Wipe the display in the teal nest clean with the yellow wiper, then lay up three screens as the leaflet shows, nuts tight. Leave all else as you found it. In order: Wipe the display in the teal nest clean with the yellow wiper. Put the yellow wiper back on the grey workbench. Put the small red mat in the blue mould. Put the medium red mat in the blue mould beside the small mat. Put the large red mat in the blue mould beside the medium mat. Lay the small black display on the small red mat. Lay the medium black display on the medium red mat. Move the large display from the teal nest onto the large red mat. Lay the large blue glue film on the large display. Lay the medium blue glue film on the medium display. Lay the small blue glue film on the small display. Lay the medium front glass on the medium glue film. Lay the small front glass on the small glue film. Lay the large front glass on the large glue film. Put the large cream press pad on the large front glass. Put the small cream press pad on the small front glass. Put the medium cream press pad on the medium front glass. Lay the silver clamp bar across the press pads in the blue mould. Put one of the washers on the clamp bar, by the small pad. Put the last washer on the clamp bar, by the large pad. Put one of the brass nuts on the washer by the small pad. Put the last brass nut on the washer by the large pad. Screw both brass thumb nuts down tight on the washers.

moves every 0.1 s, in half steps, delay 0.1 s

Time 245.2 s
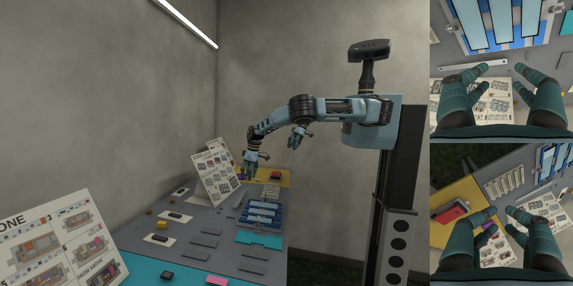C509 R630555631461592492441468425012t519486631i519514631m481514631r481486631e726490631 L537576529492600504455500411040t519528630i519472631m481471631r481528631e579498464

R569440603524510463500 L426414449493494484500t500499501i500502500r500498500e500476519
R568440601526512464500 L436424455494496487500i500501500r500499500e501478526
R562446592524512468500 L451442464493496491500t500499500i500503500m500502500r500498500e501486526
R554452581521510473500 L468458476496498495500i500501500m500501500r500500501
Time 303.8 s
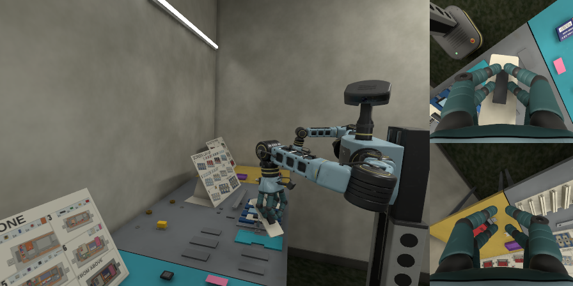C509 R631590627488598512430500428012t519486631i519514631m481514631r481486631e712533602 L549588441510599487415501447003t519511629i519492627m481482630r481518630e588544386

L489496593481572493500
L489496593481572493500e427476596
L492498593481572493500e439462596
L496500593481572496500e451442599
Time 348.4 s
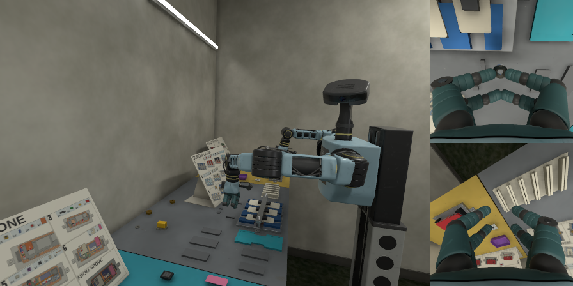C509 R607590622487598512431500428034t519475631i519525631m481525631r481475631e688540599 L524612500498600501469500405011t519512609i519485609m481494607r481506607e541541426

L619480445499502497500e512478440
L600498452e510488455
L577514464
L548528477
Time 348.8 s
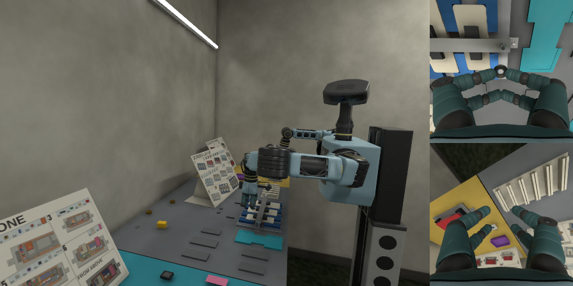C509 R607590622487598512431500428034t519475631i519525631m481525631r481475631e688540599 L541610492498600501468500405011t519512610i519485609m481494607r481506607e543539417

L526530487
L511522493
L505512496499500497500
hold
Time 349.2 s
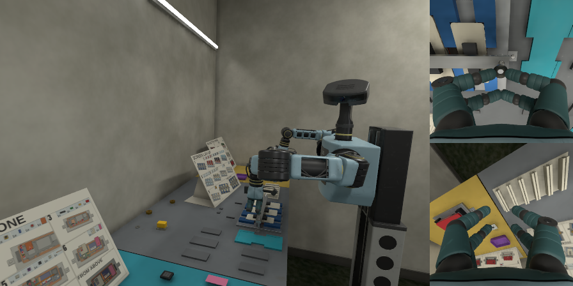C509 R607590622487599512431500428034t519475631i519525631m481525631r481475631e688540599 L544614491500600500468500405011t519512610i519485609m481494607r481506607e543541417

hold
hold
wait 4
L502502497
L502506497
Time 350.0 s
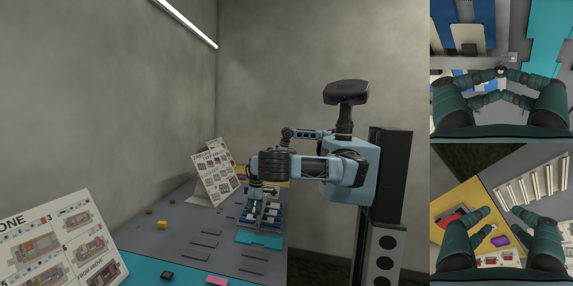C509 R607590622487598512431500428034t519475631i519525631m481525631r481475631e688540599 L544615491500600500468500405011t519512610i519485609m481494607r481506607e543541417

L502508497
L502510497
L501510498
L501510498
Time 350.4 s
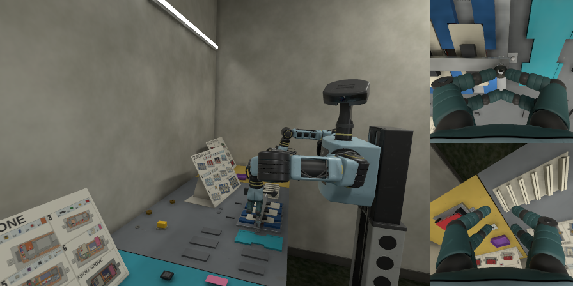C509 R607590622487598512431500428034t519475631i519525631m481525631r481475631e688540599 L544616491500600500468500405011t519512610i519485609m481494607r481506607e543542417

L501514498
L502516497
L501520498
L501516498
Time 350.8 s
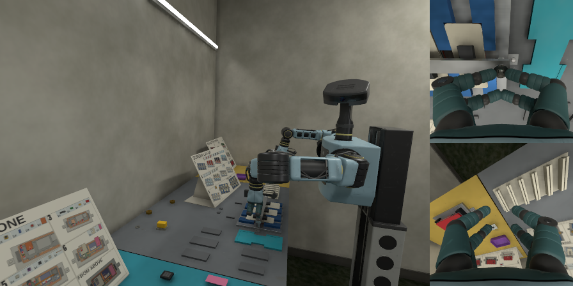C509 R607590622487598512431500428034t519475631i519525631m481525631r481475631e688540599 L544619491500600500468500405011t519512610i519486609m481494607r481506607e542543417

L501514498
L501512498
hold
hold
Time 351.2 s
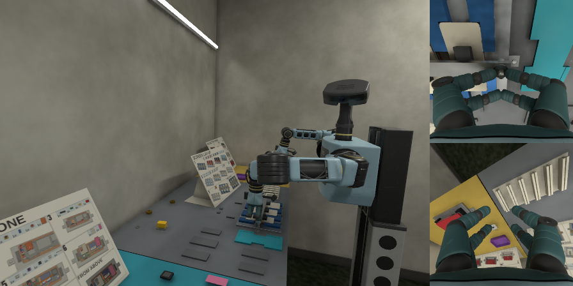C509 R607590622487598512431500428034t519475631i519525631m481525631r481475631e688540599 L544621491500600500468500405011t519512610i519486609m481494607r481506607e542544417

Lt500495496i500507496
hold
hold
hold
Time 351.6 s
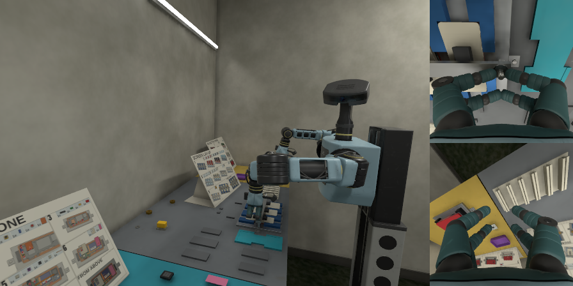C509 R607590622487598512431500428034t519475631i519525631m481525631r481475631e688540599 L544621491500600500468500405011t519512609i519486609m481494607r481506607e542544417

hold
hold
L500500500
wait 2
Lt500496498i500505497m500503498r500497498
Lt500499499i500502499m500501499r500499499
Lt500501500i500499500m500499500r500501500
Lt500503500i500496500m500497500r500503500
Lt500506500i500494500m500495500r500505500
Lt500506500i500496500m500491501r500510501
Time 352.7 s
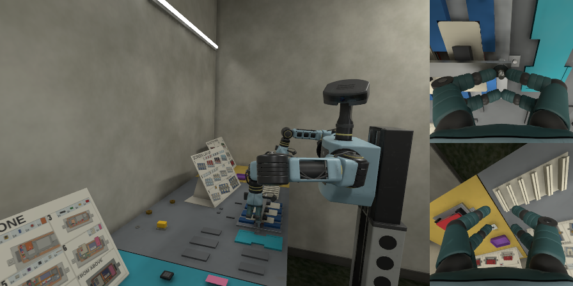C509 R607590622487599512431500428034t519475631i519525631m481525631r481475631e688540599 L544621491500600500468500405017t519515609i519483609m481491608r481509608e542544418

Lt500503500i500499500m500492501
Li500501500m500494501
L502498497
L502486497r500502500
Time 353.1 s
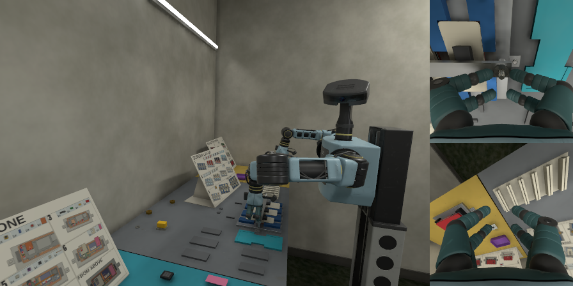C509 R607590622487598512431500428034t519475631i519525631m481525631r481475631e688540599 L544621491500600500468500405021t519519609i519482609m481483609r481517609e542544418

L501470498
L501446498
L501430494500498500500t500504500i500496500m500495500r500504500
L496434479500486500500e510468476
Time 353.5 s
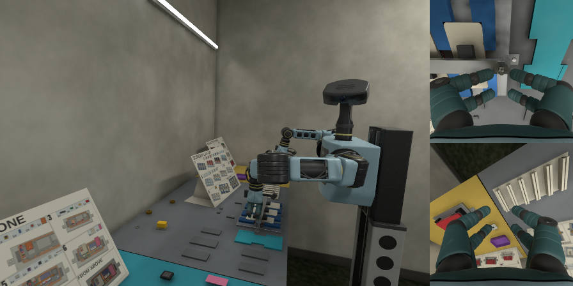C509 R607590622487598512431500428034t519475631i519525631m481525631r481475631e688540599 L544614491500600500469500405022t519519609i519481609m481482609r481519609e543542416

L490450462500474500500
L479466437500456500500
L474476415500442500500
L466482401500430500500
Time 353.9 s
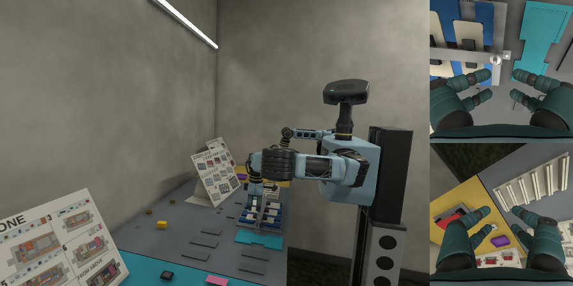C509 R607590622487598512431500428034t519475631i519525631m481525631r481475631e688540599 L542608485500600501484501401028t519522609i519478609m481478609r481522609e546538407

L463486397498426499500
L459490397498424499500
L454494396498424499500e551506426
L451500399497424501500
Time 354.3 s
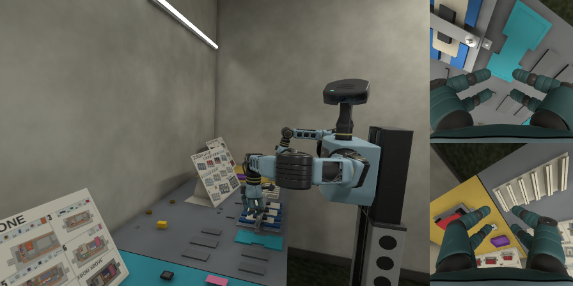C509 R607590622487598512431500428034t519475631i519525631m481525631r481475631e688540599 L536605469500600501524501403028t519523609i519478609m481478609r481522609e554540393

L448504400499424502500
L445506400499424502500
L445506400500424500500
L445506400498424499500
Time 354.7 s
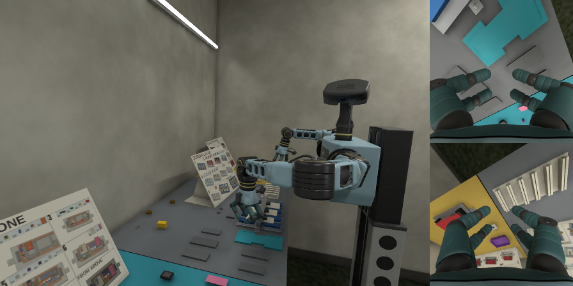C509 R607590622487598512431500428034t519475631i519525631m481525631r481475631e688540599 L526606451500600501566501425028t519522609i519478609m481478609r481522609e562542383

L445506400498424499500
L444506402497424501500
L444506402499424502500
L444508402499424502500
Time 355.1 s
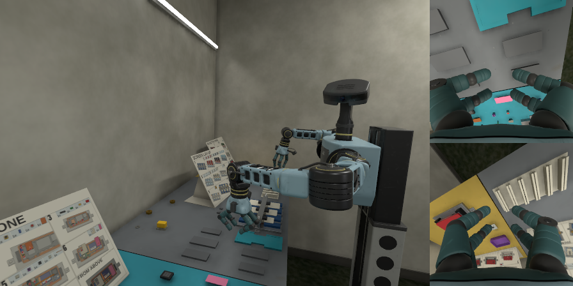C509 R607590622487598512431500428034t519475631i519525631m481525631r481475631e688540599 L517607435500600501591500460028t519522609i519478609m481478609r481522609e568544378

L445508400499424502500
L445508400497424501500
L444506402497424501500
L444506402497424501500
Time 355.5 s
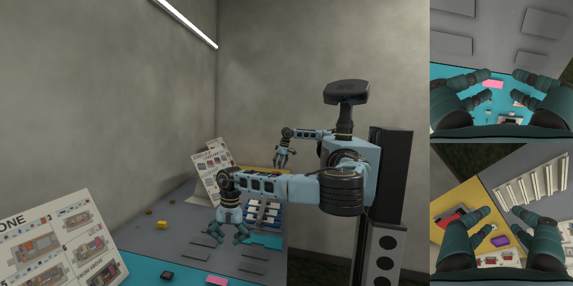C509 R607590622487598512431500428034t519475631i519525631m481525631r481475631e688540599 L509609421500600501600500496028t519523609i519478609m481478609r481522609e571546376

L444506402499424502500e498496503
L444506402499424502500e494496506
L444504402499424502500e487492511
L446506403499424502500
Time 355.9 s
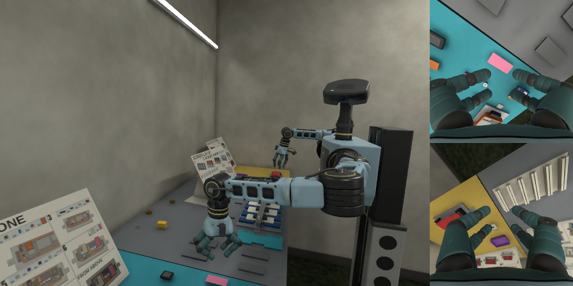C509 R607590622487598512431500428034t519475631i519525631m481525631r481475631e688540599 L499610403501600501590499543028t519523609i519478609m481478609r481522609e570545377

L445504405499426502500
L450504412499432502500
L456504425497442501500
L468502444496456502500
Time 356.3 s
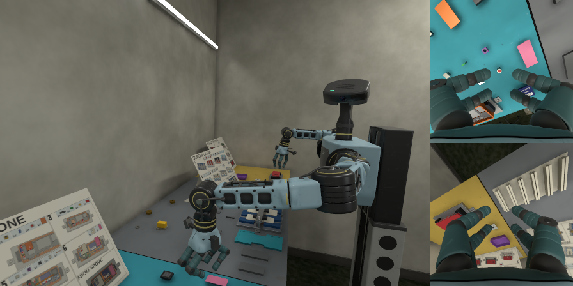C509 R607590622487598512431500428034t519475631i519525631m481525631r481475631e688540599 L491611390501600501570499571028t519523609i519478609m481478609r481522609e566545380

L478500462496470502500
L487498478498484503500
L494498490499492502500
hold
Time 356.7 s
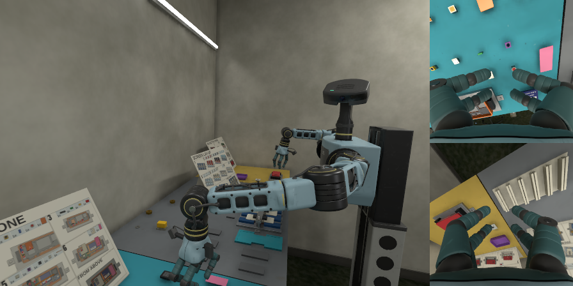C509 R607590622487598512431500428034t519475631i519525631m481525631r481475631e688540599 L488611384500600500557500582028t519523609i519478609m481478609r481522609e564545382

hold
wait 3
L502498501
L502498504
hold
